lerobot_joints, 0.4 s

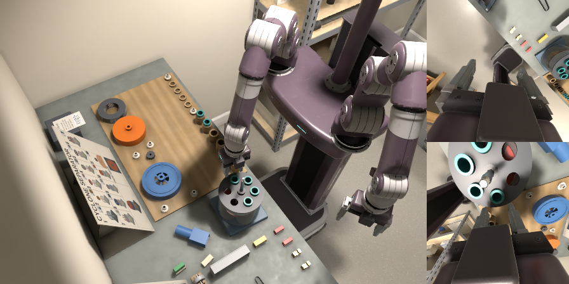R joints -33 35 21 99 0 24 -49, 386 24 187, 0 0 -100, 99 -15 0, 44. L joints 52 0 23 121 0 35 -20, 234 412 320, 0 0 -100, 53 -85 0, 94. Torso joints 850. Base. Camera 806 540 1313, -31 -47 -82, -85 53 1
{"right_j1.pos": -33.0, "right_j2.pos": 34.9, "right_j3.pos": 21.4, "right_j4.pos": 99.2, "right_j5.pos": 0.3, "right_j6.pos": 24.1, "right_j7.pos": -48.6, "right_grip.pos": 47, "left_j1.pos": 52.0, "left_j2.pos": -0.2, "left_j3.pos": 23.3, "left_j4.pos": 121.4, "left_j5.pos": -0.1, "left_j6.pos": 35.1, "left_j7.pos": -19.9, "left_grip.pos": 100, "t1.pos": 849.9, "forward.pos": 0.0, "left.pos": 0.0, "turn_left.pos": 0.0}

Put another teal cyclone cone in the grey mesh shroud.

{"right_j1.pos": -23.8, "right_j2.pos": 29.7, "right_j3.pos": 27.1, "right_j4.pos": 108.7, "right_j5.pos": -0.7, "right_j6.pos": 14.4, "right_j7.pos": -40.3, "right_grip.pos": 48, "left_j1.pos": 52.0, "left_j2.pos": -0.2, "left_j3.pos": 23.3, "left_j4.pos": 121.4, "left_j5.pos": -0.1, "left_j6.pos": 35.1, "left_j7.pos": -20.0, "left_grip.pos": 100, "t1.pos": 849.9, "forward.pos": 0.0, "left.pos": 0.0, "turn_left.pos": 0.0}
